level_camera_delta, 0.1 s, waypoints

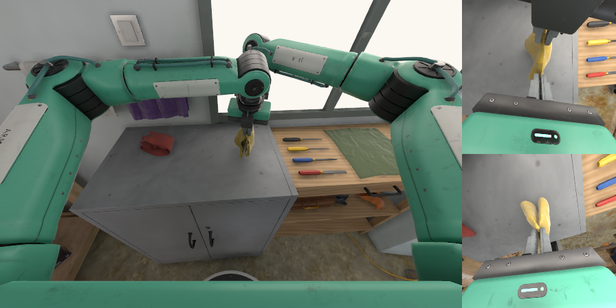R 65 309 497, -7 97 -24, 98 3 -19, 7. L 54 312 416, 4 95 31, 98 2 -20, 3. Base. Head 0 45. Camera 1372, 0 71 70, 100 0 0

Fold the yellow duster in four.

R525490520509532504499 L505495530509532504501 B500499500 E497499
